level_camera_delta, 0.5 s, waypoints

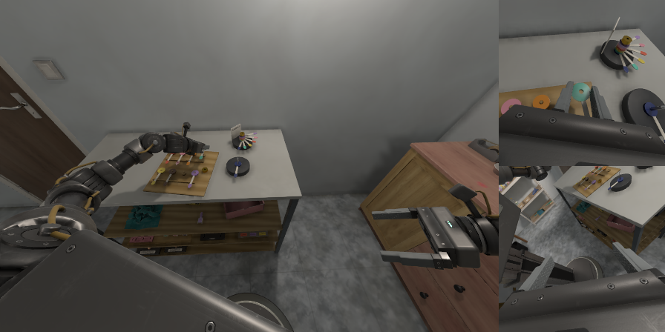R 307 383 156, -79 56 24, 43 24 87, 110. L -233 542 674, 35 62 71, 90 0 -44, 32. Camera 630, 0 72 70, 100 0 0

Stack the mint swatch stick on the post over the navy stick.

R500500500500500500500 L671488423500503500495
